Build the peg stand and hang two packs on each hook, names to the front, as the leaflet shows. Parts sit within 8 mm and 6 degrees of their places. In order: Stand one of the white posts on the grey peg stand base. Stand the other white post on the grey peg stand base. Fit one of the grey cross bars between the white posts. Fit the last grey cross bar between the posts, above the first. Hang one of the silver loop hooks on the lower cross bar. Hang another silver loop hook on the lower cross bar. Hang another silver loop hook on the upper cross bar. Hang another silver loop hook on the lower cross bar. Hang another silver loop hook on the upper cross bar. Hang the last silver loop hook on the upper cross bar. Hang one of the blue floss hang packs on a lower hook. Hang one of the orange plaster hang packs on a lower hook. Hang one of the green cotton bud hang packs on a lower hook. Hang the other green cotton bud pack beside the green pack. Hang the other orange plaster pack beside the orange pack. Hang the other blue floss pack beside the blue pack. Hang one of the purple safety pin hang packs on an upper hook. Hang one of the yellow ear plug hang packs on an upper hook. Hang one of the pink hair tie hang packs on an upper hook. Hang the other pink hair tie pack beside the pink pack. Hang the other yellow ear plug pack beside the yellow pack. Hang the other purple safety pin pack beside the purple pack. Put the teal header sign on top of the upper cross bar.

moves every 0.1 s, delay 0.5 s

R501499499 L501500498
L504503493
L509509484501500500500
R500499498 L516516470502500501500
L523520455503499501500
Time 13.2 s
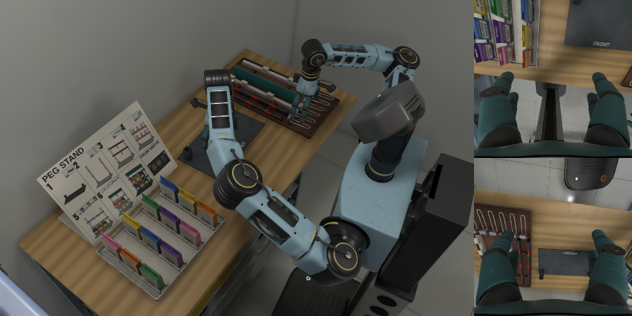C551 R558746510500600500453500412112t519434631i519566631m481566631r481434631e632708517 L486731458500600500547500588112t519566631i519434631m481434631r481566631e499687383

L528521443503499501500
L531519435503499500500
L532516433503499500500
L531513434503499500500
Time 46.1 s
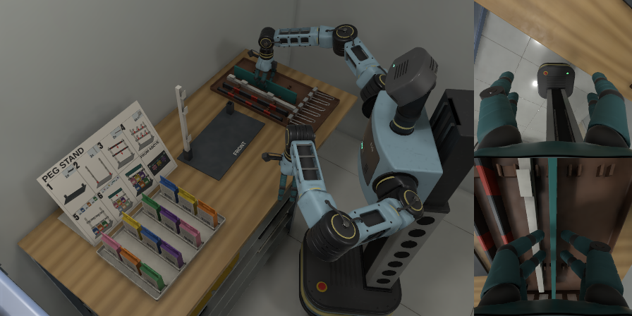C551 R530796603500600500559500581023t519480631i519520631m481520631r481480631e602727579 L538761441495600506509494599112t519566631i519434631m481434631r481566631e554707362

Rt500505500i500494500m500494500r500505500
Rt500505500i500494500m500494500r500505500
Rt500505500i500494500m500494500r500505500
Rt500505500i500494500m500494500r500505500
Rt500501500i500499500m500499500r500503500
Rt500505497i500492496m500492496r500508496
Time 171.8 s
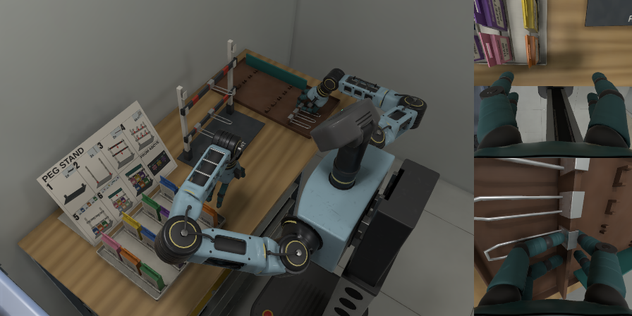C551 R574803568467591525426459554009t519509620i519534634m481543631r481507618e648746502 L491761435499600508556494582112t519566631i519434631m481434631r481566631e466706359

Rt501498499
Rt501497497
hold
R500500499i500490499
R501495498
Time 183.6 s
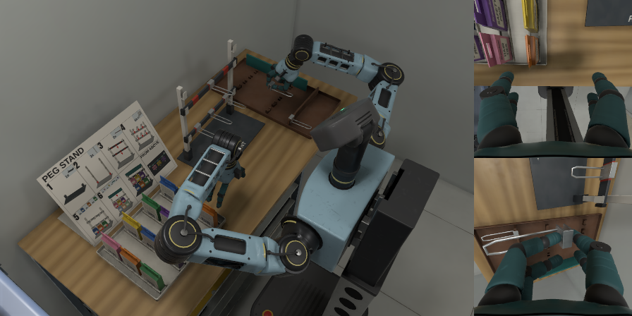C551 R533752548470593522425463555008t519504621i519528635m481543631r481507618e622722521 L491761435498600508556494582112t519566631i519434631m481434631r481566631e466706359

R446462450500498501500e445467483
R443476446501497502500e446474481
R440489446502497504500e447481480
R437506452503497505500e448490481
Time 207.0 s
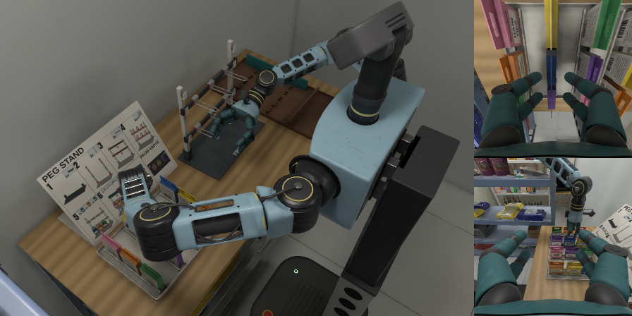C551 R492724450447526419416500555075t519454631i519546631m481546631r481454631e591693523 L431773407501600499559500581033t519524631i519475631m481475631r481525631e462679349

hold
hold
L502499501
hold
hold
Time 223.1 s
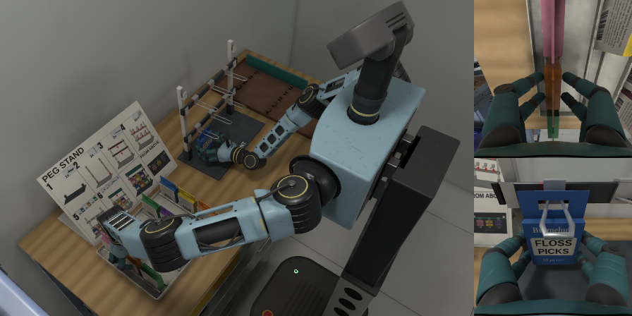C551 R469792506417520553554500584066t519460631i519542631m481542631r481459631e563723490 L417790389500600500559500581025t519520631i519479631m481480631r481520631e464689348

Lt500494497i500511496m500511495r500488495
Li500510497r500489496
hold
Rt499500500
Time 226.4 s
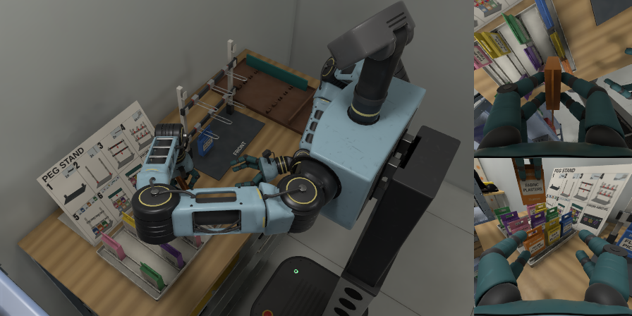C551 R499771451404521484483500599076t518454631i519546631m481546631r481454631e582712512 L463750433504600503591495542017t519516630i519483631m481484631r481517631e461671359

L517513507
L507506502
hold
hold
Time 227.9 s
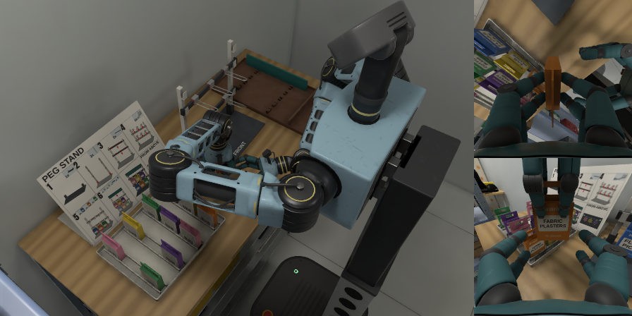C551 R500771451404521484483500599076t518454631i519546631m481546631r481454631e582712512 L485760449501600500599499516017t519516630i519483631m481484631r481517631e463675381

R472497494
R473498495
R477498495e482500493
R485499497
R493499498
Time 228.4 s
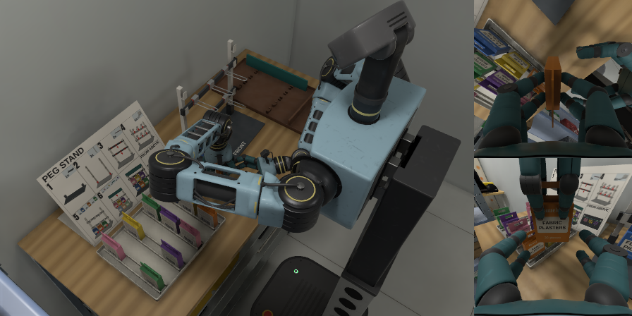C551 R496770451404522483483500599079t518452631i519547631m481547631r481453631e579712511 L485760449501600500599499516017t519516630i519483631m481484631r481517631e463675381

hold
hold
R501499499
hold
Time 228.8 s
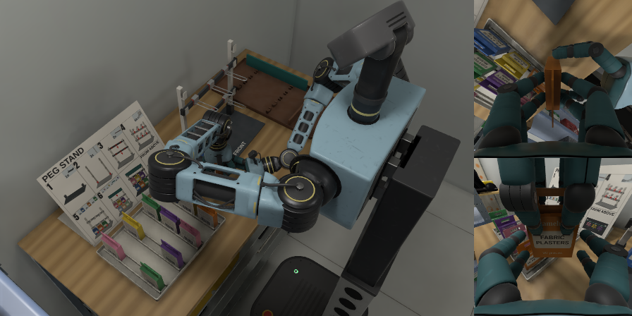C551 R488770449404522483482500598079t518452631i519548631m481548631r481453631e575712509 L485760448501600500599499516017t519516630i519483631m481484631r481517631e463675381

hold
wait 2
R501500498
hold
hold
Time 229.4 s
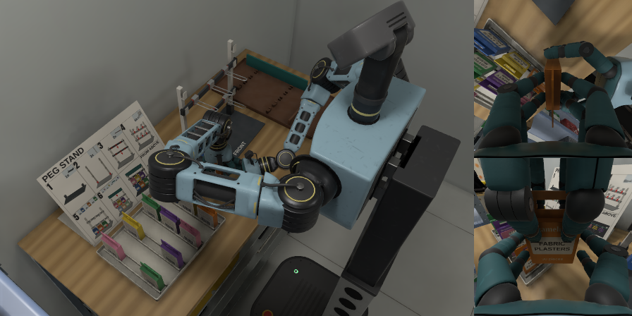C551 R486770449404522483482500598079t518452631i519548631m481548631r481453631e573712509 L485760448501600500599499516017t519516630i519483631m481484631r481517631e463675381

hold
Rt500505500i500496500m500496500r500504500
R500499500
Rt500505500i500496500m500495500r500504500
Rt500505500i500496500m500495500r500504500
Rt500505500i500496500m500495500r500504500
Rt500501500i500496500m500495500r500504500
Ri500496500m500501500r500500499 L501500499
Rt500504500i500496500m500496500r500504500
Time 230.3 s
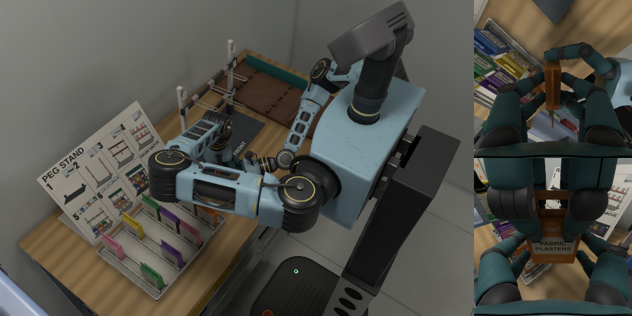C551 R486770449404522483482500598072t518457631i519544631m481544631r481456631e573712509 L485760448501600500599499516017t519516630i519483631m481484631r481517631e463675381

Rt500508500i500491500m500490500r500510500
Ri500490500m500489500r500511500
Ri500490499m500489499
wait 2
Rm500490499 Lt500498499i500505498m500505498r500495498
Lt500499500i500499500m500501500r500501500
Lt500502500i500498500m500498500r500502500
Lt500504500i500496500m500496500r500504500
Lt500507500i500494500m500492500r500507500
Lr500506500
Lm500496500r500504500
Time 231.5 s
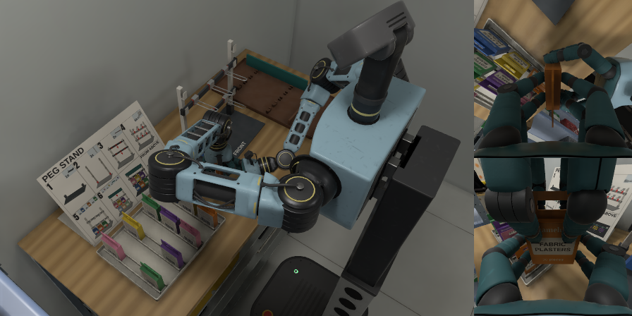C551 R485770449404522483482499598065t518459631i519540631m481540631r481459631e573712509 L485760448501600500599499516020t519518631i519482631m481482631r481518631e463675381

hold
hold
hold
L501493499
L501481499
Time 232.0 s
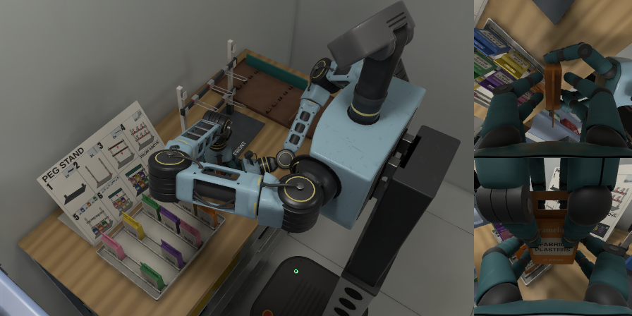C551 R485770449404522483482499598065t518459631i519540631m481540631r481459631e573712509 L485760448501600500599499516032t519524631i519476631m481475631r481524631e463675381

L499464498500499500500
L497449495499498499500
R503502504501501502500 L489450483498494496500
R506508514503503505500 L477464464496488492500
R513514528505506508500 L466483448494482489500e494494447
R520519541508509509500e518508500 L460499438492479487500
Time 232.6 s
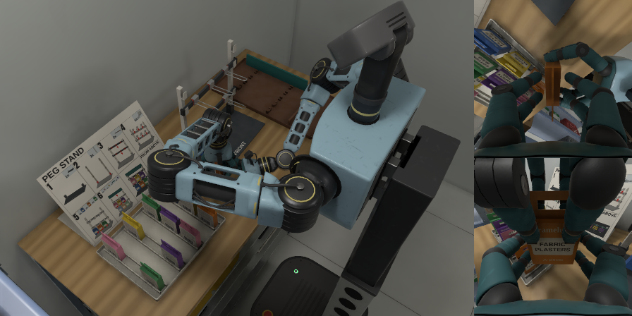C551 R485770449404522483482500598065t518459631i519540631m481540631r481459631e573712509 L485757448501600500599499516033t519525631i519476631m481475631r481525631e463674381

R527521551508513509500e521508501 L458508435491478488500
R531521557507517507500e523507499 L459513435490478490500
R533522560505520505500e523509499 L460519436490479492500
R531521562501524502500e522508498 L460522437490481494500
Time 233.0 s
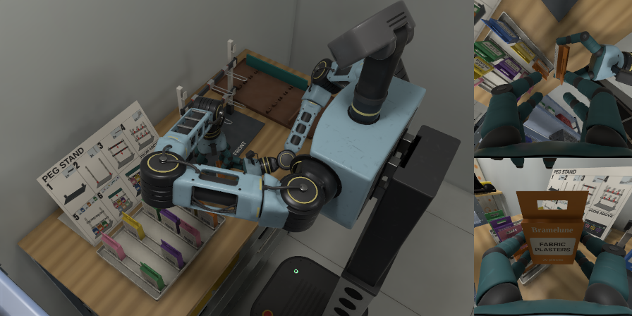C551 R487772453403519486485496599065t518459631i519540631m481540631r481459631e575713509 L479742439508600498596493527033t519525631i519476631m481475631r481525631e461668368

R526520564498526499500e519508498 L460526438491482496500
R519520567494529497500e515506498 L460528439492483499500
R510518567492529497500e508505497 L460532440492484501500
R501517567491528497500e501504497 L460535442492485503500
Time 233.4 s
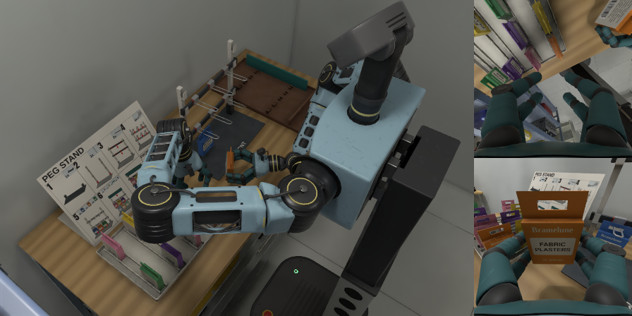C551 R496779471401511504502488599065t518459631i519540631m481540631r481459631e583716509 L465746419521597492585485551033t519525631i519476631m481475631r481525631e462669350

R494513559491524498500e495503496 L461538445493487504500
R491510548493518498500 L462541449494488506500
R492506532495512499500 L466539457495490506500
R495503517 L473534467497493506500
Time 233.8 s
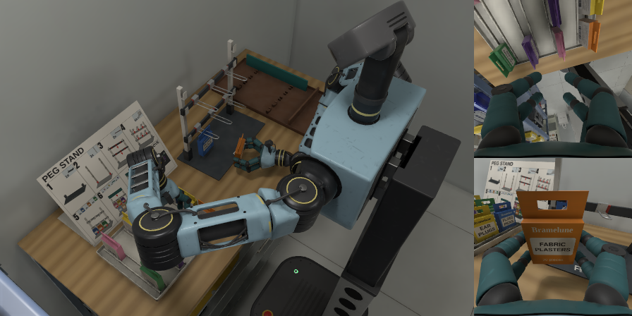C551 R503785493406513532531492595065t518460631i519540631m481540631r481459631e588718509 L452755399527596488573488568033t519525631i519476631m481475631r481525631e464672340

L482524479498495505500
L491513489
hold
hold
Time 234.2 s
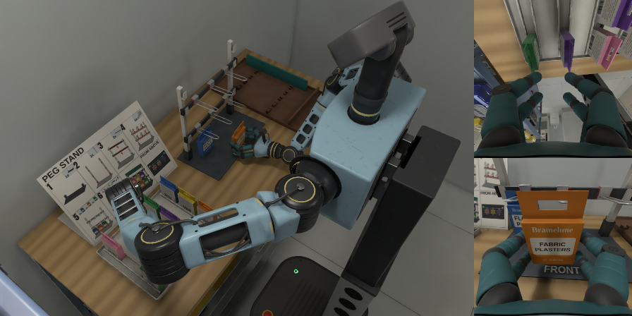C551 R501789510415518550550498586065t518460631i519540631m481540631r481459631e587719508 L440766384525596486563495577033t519525631i519476631m481475631r481525631e465675337

hold
hold
hold
hold
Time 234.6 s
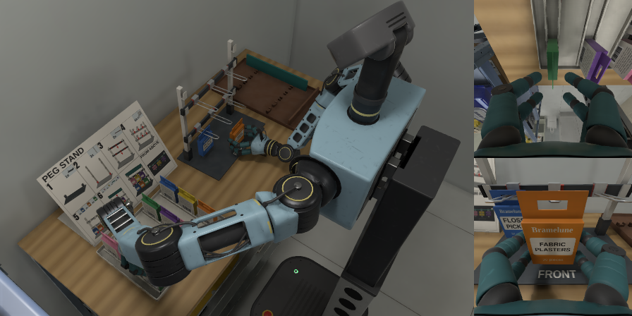C551 R500790513417519553554499584065t518460631i519540631m481540631r481459631e587719507 L434774377522596485559499581033t519525631i519476631m481475631r481525631e465679337

L502499501
hold
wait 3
R496499505500500499500 L501508500
R491499510499500498500 L502517499
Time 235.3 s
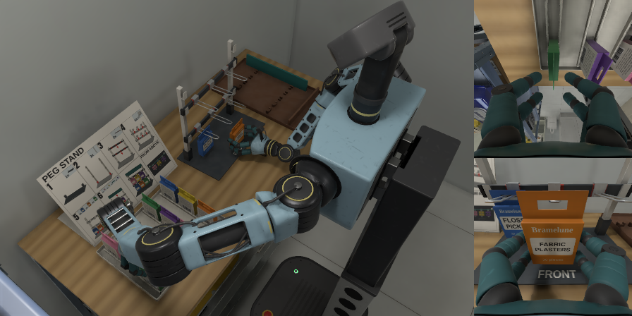C551 R500790513417519553554499584065t518460631i519540631m481540631r481459631e586719507 L434774377521596485559500581033t519525631i519476631m481475631r481525631e465679337

R486500513 L502524499
R485501513 L502526499
R484502513 L501526500500500501500
R482502513 L501525500
R479503515e482501493 L502524500
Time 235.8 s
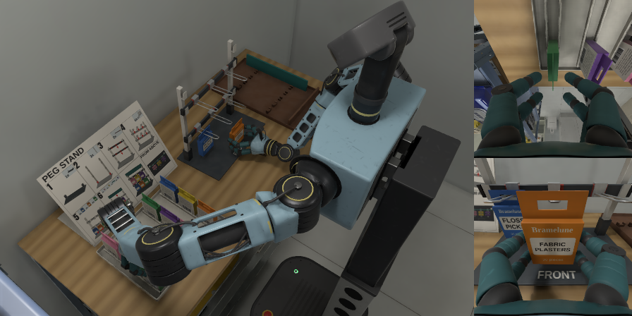C551 R499790513417520553554499584065t518460631i519540631m481540631r481459631e586719507 L434775377521597485559500581033t519525631i519476631m481475631r481525631e465679337

R476503518e479501492 L502522500
R475503519e478501490 L502515500
R477502517
R484500511
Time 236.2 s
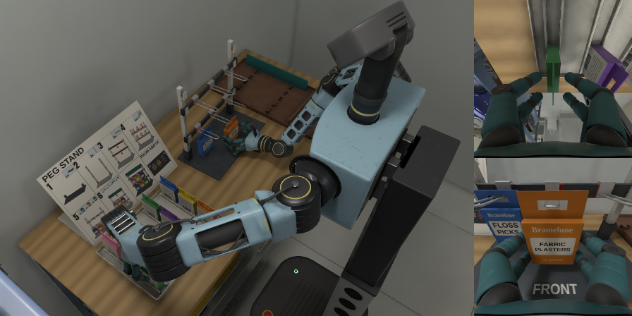C551 R493791518418521553554499584065t518460631i519540631m481540631r481459631e583719506 L434785377522596485559500581033t519525631i519476631m481475631r481525631e464684342

L501499499
R499499502
hold
hold
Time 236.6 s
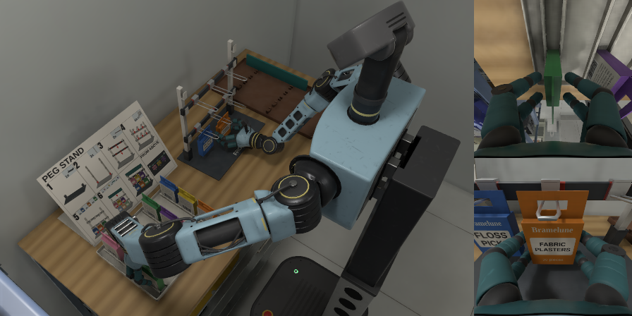C551 R484792524417521552553499584065t518460631i519540631m481540631r481459631e576719503 L434791377521597485559500581033t519525631i519476631m481475631r481525631e464687345

hold
hold
Rt500505500i500494500m500493500r500507500 Lt500496501i500505500m500506500r500495500
Rt500502500i500498500m500498500r500502500
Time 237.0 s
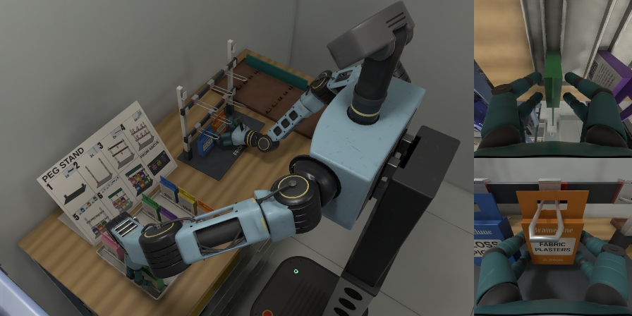C551 R482792526418521553554499584065t518460631i519540631m481540631r481459631e575720502 L434791377521597485559500581033t519525631i519476631m481475631r481525631e464687344

Rt500499500i500501500m500501500r500499500 Lt500496500i500505500m500506500r500495500
Rt500497500i500503500m500503500r500497500 Lt500494500i500505500m500506500r500495500
Rt500495500i500504500m500504500r500495500 Lt500494500i500505500m500506500r500495500
Lt500495500i500505500m500506500r500495500
Ri500503500m500503500r500498500 Lt500498499i500503499m500504499r500497499
Rr500499500 Lt500495497i500508497m500509496r500492497
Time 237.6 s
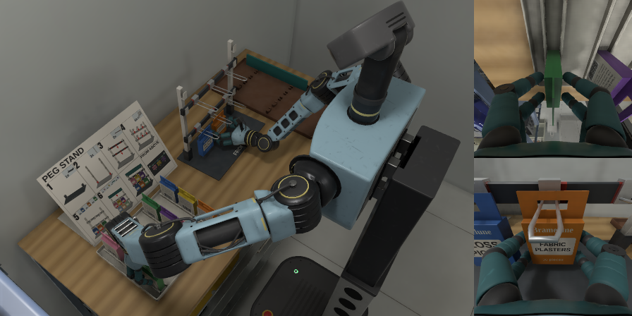C551 R482792526418521553554499584066t518459631i519541631m481541631r481459631e575720502 L434791377521597485559500581026t519521631i519479631m481480631r481521631e464687344

Lt500493497i500510496m500511495r500489496
hold
R503499499 Lt500494498
R511500493
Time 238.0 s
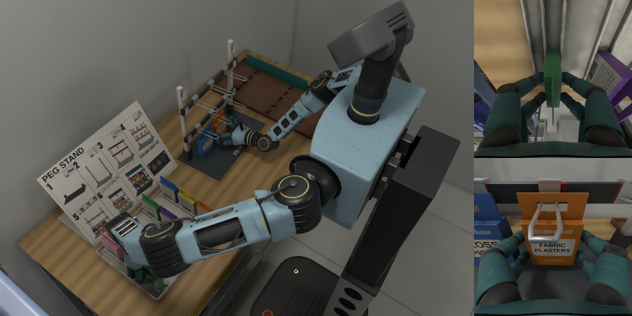C551 R482792526418521553554499584075t518454631i519545631m481545631r481454631e575720502 L434791377521597485559500581019t519517632i519482632m481483632r481518632e464687344

R522499486500499500500
R535497477500498500500e524496513
R544494470500497501500e529494516
R548489459499493502500e532491517
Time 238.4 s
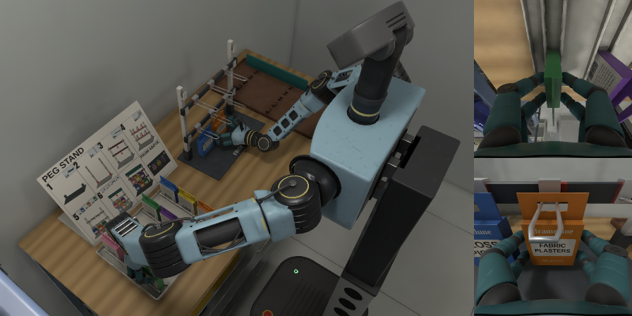C551 R482792526418521553554499584076t518454631i519546631m481546631r481454631e575720502 L434791377521597485559500581017t519517631i519483631m481484631r481518631e464687344

R546484448499489502500e532490516 L501497500
R535480438499485502500e526490513 L501489500
R523478431499482502500e517492509 L501478500
R511477427499479501500e507494506 L501464500
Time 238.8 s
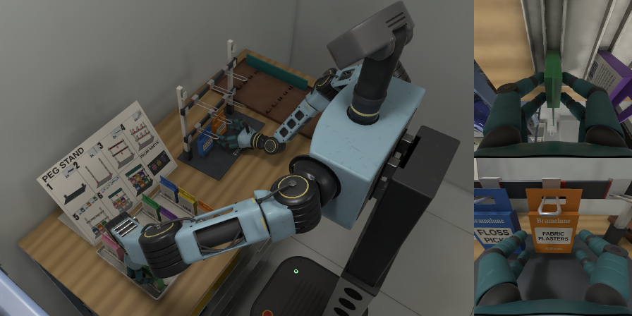C551 R489791521417522552553499585076t518454631i519546631m481546631r481454631e579719505 L434791376521597485559500581017t519517631i519483631m481484631r481518631e464687344

R502477425499477501500e500495504 L501452500
R495477425500475501500e493496502 L502439501
R490477426500474501500e487496501 L504430504
R489477427501473501500e483496501 L512430516500502499500
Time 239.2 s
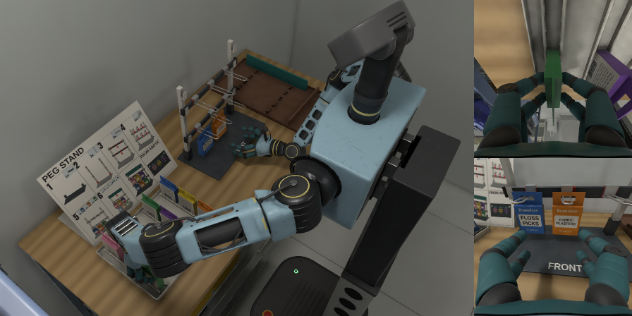C551 R504786501410522538540501592076t518454631i519546631m481546631r481454631e591715511 L434788377521597485559500581017t519517631i519483631m481484631r481518631e464686343

R490478430501473501500e481495501 L521437531499504499500
R493481441501476501500 L531448545499507499500
R496484455501481500500 L537457556499509500500
R499490473 L541466561499512500500
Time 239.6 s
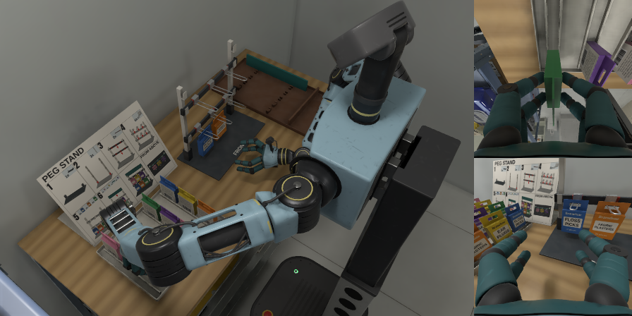C551 R503778476403521514515501599076t518454631i519546631m481546631r481454631e590714512 L434770377520597485559500581017t519517631i519484631m481484631r481518631e466677335

L544472564499514500500
R501498495 L546480565500516499500e487491551
L548487566500518499500e489492558
R502500499500499501500 L549495566501521499500e493494562
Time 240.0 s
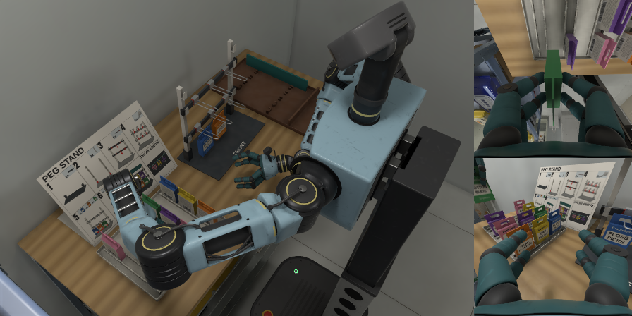C551 R500772456403521491490500600076t518454631i519546631m481546631r481454631e586713512 L440753387519597484563500578017t519517631i519484631m481484631r481518631e466673333

L549502566501523500500
R501499500 L549512565501525500500
R501498500500500500500 L548519563500525499500
L546530558500525499500
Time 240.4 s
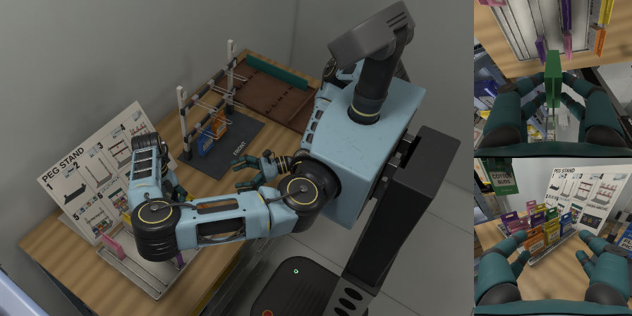C551 R500771451404521484483500599076t518454631i519546631m481546631r481454631e584712512 L456744411516597479576501565017t519517631i519484631m481484631r481518631e462668350

L542537552501523499500
L534537541501519499500
R500500499 L526532529501514499500
L515521516
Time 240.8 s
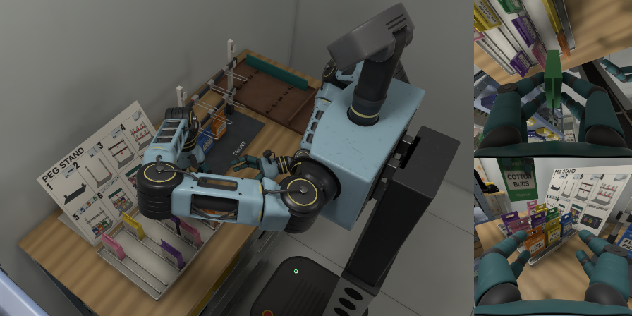C551 R500771451404521483483500599076t518454631i519546631m481546631r481454631e584713513 L471747432510597476591501542017t519517631i519484631m481484631r481518631e462669373

hold
hold
hold
hold
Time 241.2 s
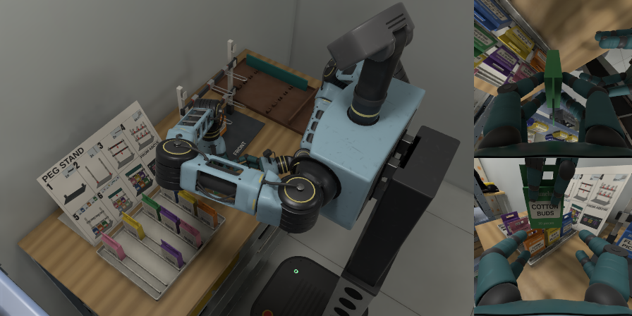C551 R500771451404521483483500599076t518454631i519546631m481546631r481454631e584713513 L482757446505596473598500521017t519517631i519484631m481484631r481518631e466675388

L501500500501500500500
hold
hold
R490499498500499501500t500498500i500502500m500502500r500498500
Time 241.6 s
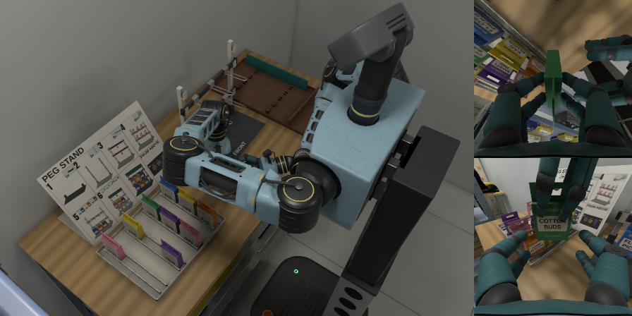C551 R500771451404521483483500599076t518454631i519546631m481546631r481454631e584713512 L485761449505596474599500517017t519517631i519484631m481484631r481518631e469679394

R480499496499498501500
R472498495499497502500
R471499494
R473498494
R477499495
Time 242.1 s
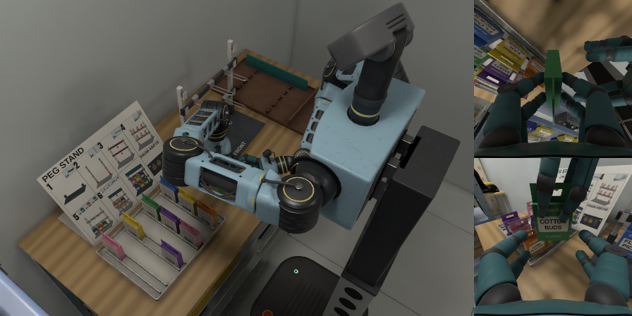C551 R500771451404521483483500599076t518454631i519546631m481546631r481454631e584713512 L485761449505597474599500517017t519517631i519484631m481484631r481518631e469679394

R485499496
hold
hold
hold
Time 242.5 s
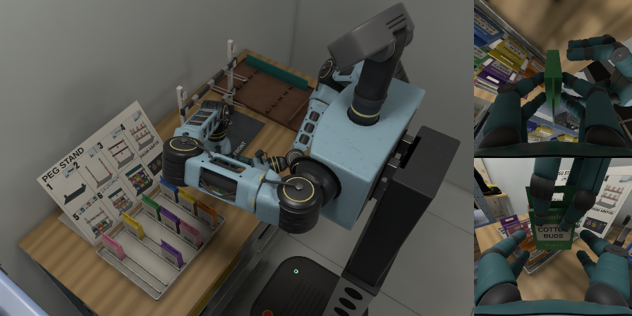C551 R491770450404519480480501598079t518452631i519548631m481547631r481453631e578714510 L485761449505597474599500517017t519517631i519484631m481484631r481518631e469679394

hold
Rt500505500i500495500m500495500r500504500
hold
Rt500505500i500495500m500495500r500504500
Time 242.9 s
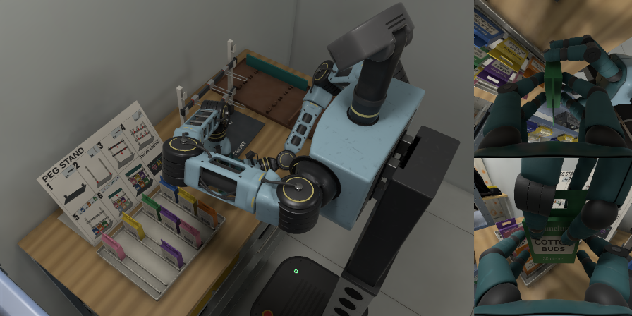C551 R486770449404519480480501598079t518452631i519548631m481547631r481453631e576714509 L485761449505597474599500517017t519517631i519484631m481484631r481518631e469679394

Rt500505500i500495500m500495500r500504500
Rt500505500i500495500m500495500r500504500
Rt500505500i500499500m500499500r500504500
Rt500499500m500501500r500504500 L500499499
Rt500502500i500497500m500497500r500502500
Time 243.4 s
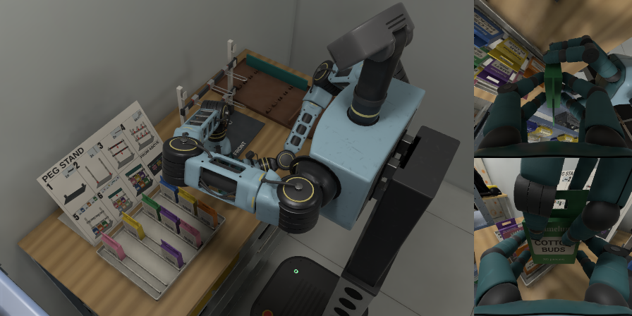C551 R486770449404519480480501598070t518457631i519543631m481543631r481456631e576714509 L485761449505597474599500517017t519517631i519484631m481484631r481518631e469679394

Rt500505500i500490500m500490500r500506500
Rt500508499i500487499m500487499r500509499
Rr500510499
Ri500489499
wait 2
Lt500497499i500505498m500505498r500494498
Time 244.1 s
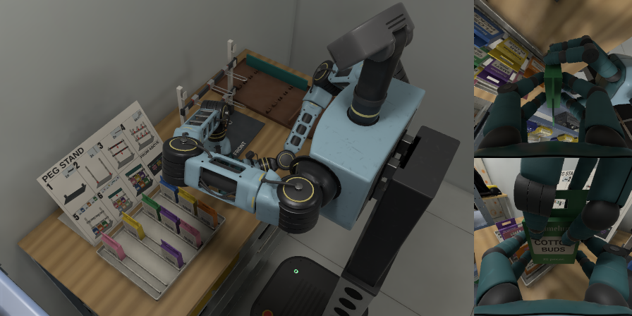C551 R486770449404519480480501598066t518459631i519542631m481542631r481459631e576714509 L485761449505597474599500517017t519517631i519484631m481484631r481518631e469679394

Lt500499500i500499500m500499500r500499500
Lt500502500i500498500m500498500r500502500
Lt500504500i500496500m500496500r500504500
Lt500507500i500494500m500492500r500507500
Lt500506500m500493500
Lt500503500i500496500r500503500
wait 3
L501493499
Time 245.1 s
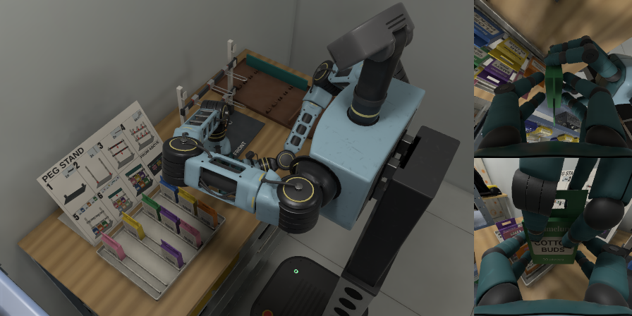C551 R486770449404519480480501598064t518460631i519541631m481541631r481460631e576714509 L485761449505597474599500517030t519524631i519478631m481477631r481524631e469679394

L501480499
L500463498
L498447497501498501500
R503501506500502500500 L485446492503491503500
R508504517501506500500e506498504 L464458484507480506500
R515509533501510500500e514498507 L446481478510471509500
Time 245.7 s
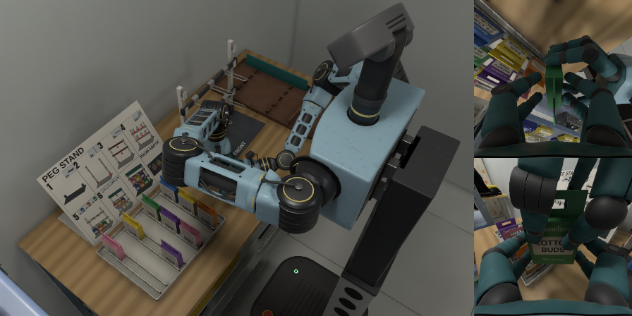C551 R486770449404519480480501598064t518460631i519541631m481541631r481460631e576714509 L485761449505597474599500517033t519524631i519476631m481475631r481525631e469679394

R522513549500514501500e522498509 L435504477513467510500
R527516560499516502500e528498510 L434523479514468511500
R532517567499517502500e530498509 L435535483515471511500
R534518569499518502500e529498508 L438542486515475511500
